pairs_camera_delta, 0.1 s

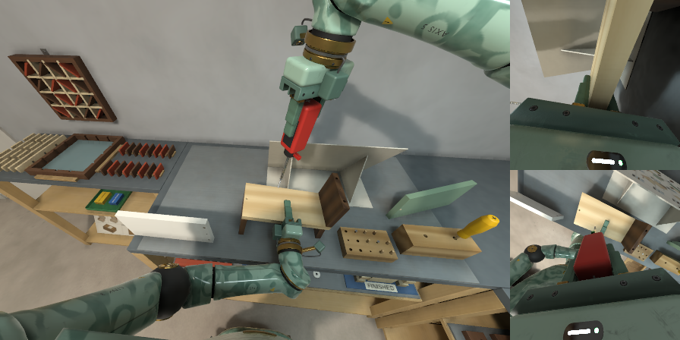R 89 -88 367, -12 68 73, 84 -32 44, 42. L 103 120 607, 5 -72 69, -16 68 72, 18. Base. Head 5 46. Camera 626, 0 -70 -72

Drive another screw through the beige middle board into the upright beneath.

R: position x=-44 y=+9 z=+32 rotation rx=+0.5 ry=-1.8 rz=+0.3 grip=-10 | L: position x=+0 y=-1 z=-1 rotation rx=+0.5 ry=-0.7 rz=+0.6 grip=-18 | base forward=+0 left=+0 turn_left=+0.0
